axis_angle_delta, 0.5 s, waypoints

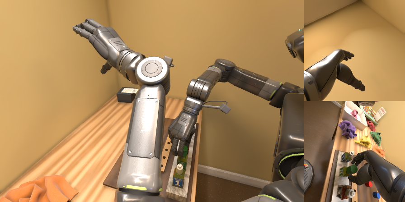R 365 148 142, 0 -2 -100, 6 100 -2, 37, tips 14 21 125, 24 73 125, 6 73 126, -10 40 63, -22 39 58. L 604 275 488, 94 0 -34, -34 0 -94, 96, tips 15 12 123, 21 -106 124, 4 -106 125, -13 -107 122, -28 -104 102. Camera 199 527 574, 55 -68 -49, -78 -62 -2

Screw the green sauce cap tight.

right position: 0.0 0.1 0.0; rotation: 0.00 0.00 1.00 56.1; gripper: 3.7; thumb: 0.0 0.0 0.0; index: 0.0 0.0 0.0; middle: 0.0 0.0 0.0; ring: 0.0 0.0 0.3; little: 0.1 0.1 0.2
left position: 0.0 0.0 -0.1
